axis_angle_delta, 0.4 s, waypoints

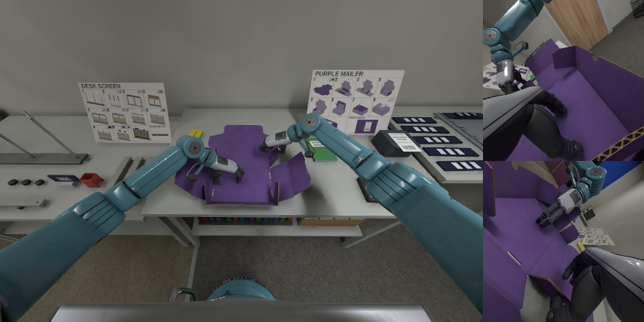R 631 -124 49, 27 6 -96, 11 99 9, 23, tips 16 15 107, 18 63 108, 6 44 74. L 503 51 17, 0 -1 -100, -15 99 -1, 60, tips 16 -8 124, 21 -82 125, 4 -84 125. Base. Head 0 50. Camera 150 0 560, 64 0 -76, 0 -100 0

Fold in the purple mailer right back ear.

right position: 0.1 0.3 0.3; rotation: -0.68 -0.06 0.73 1.1; gripper: 1.9; thumb: 0.0 0.1 -0.1; index: 0.1 -0.8 0.0; middle: 0.0 0.0 0.0
left position: -0.1 0.4 -1.7; rotation: 0.94 0.30 0.12 0.9; gripper: 5.8; thumb: -0.1 -0.2 0.0; index: -0.1 -0.1 0.0; middle: 0.0 0.0 0.0
head: 0.2 0.0
